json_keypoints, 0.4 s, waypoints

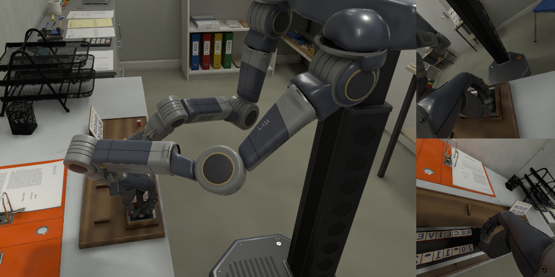R 491 -81 797, 0 1 -100, 83 -55 -1, 16, tips 14 31 124, 24 62 126, 6 62 125, -10 43 56, -22 42 51. L 488 99 798, 0 0 -100, 92 40 0, 16, tips 15 -31 124, 24 -62 125, 6 -62 125, -10 -43 56, -22 -42 51. Base. Camera 481 807 1461, -19 -82 -54, -98 20 4
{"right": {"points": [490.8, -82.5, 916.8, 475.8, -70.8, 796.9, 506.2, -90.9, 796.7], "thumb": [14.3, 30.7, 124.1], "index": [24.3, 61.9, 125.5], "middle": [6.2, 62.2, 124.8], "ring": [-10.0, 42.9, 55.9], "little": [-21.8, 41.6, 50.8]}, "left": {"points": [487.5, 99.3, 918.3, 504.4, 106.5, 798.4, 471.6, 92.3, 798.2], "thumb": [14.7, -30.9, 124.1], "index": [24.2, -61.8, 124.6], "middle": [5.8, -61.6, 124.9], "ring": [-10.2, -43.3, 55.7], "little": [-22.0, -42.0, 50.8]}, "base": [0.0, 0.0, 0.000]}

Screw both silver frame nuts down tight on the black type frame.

{"right": {"points": [491.0, -79.0, 917.1, 485.8, -69.7, 797.1, 496.1, -88.6, 797.1], "thumb": [18.0, 50.1, 117.5], "index": [22.1, 52.8, 122.6], "middle": [6.1, 55.1, 121.8], "ring": [-10.2, 42.6, 55.9], "little": [-21.2, 41.0, 51.3]}, "left": {"points": [487.2, 99.1, 918.5, 497.6, 98.0, 798.5, 477.0, 99.4, 798.5], "thumb": [16.8, -52.8, 116.2], "index": [22.2, -52.7, 121.6], "middle": [5.8, -51.4, 120.9], "ring": [-10.2, -43.0, 55.7], "little": [-21.4, -41.3, 51.2]}, "base": [0.0, -0.1, 0.000]}
